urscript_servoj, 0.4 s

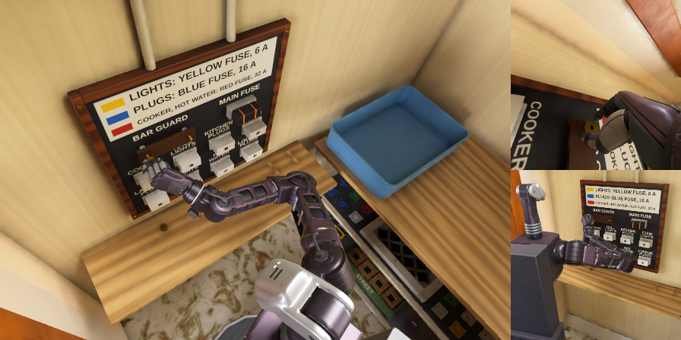R joints 52 45 -57 128 -29 -52 20, 560 -96 1197, 97 -26 0, 21 79 57, 12, tips 15 22 104, 13 54 105, 5 38 53, -8 35 47, -18 34 43. Torso joints 700. Base. Camera 95 136 1906, 31 -46 -83, -76 -65 8
servoj([0.9082, 0.7846, -0.9866, 2.2379, -0.5146, -0.9080, 0.3515])
rq_move(218)
set_thumb([0.015, 0.022, 0.104])
set_index([0.013, 0.054, 0.105])
set_middle([0.005, 0.038, 0.053])
set_ring([-0.008, 0.035, 0.047])
set_little([-0.018, 0.034, 0.043])
set_torso([0.700])
set_base([0.000, 0.000, 0.0000])

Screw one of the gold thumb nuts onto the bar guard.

servoj([0.9144, 0.7803, -0.9796, 2.2006, -0.5132, -0.8770, 0.3616])
rq_move(255)
set_thumb([0.017, 0.047, 0.095])
set_index([0.017, 0.031, 0.095])
set_little([-0.018, 0.035, 0.043])
set_base([0.000, 0.000, 0.0001])
